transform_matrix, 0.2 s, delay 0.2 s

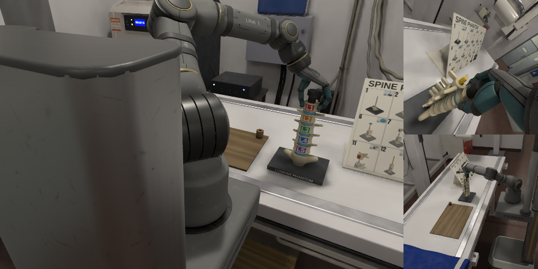R 514 -134 226, 1 0 -100, 18 -98 1, 32, tips 13 16 104, 20 61 105, 4 61 104. Base. Camera -280 -195 515, 78 41 -47, 47 -88 1
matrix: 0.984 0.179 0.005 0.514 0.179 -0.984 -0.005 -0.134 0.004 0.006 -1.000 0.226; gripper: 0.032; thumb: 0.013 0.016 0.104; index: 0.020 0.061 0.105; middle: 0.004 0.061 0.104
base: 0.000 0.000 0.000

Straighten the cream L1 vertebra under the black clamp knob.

matrix: 0.975 0.222 0.010 0.515 0.222 -0.975 0.000 -0.134 0.010 0.002 -1.000 0.222; gripper: 0.017; thumb: 0.011 0.052 0.089; index: 0.018 0.045 0.101; middle: 0.005 0.045 0.099
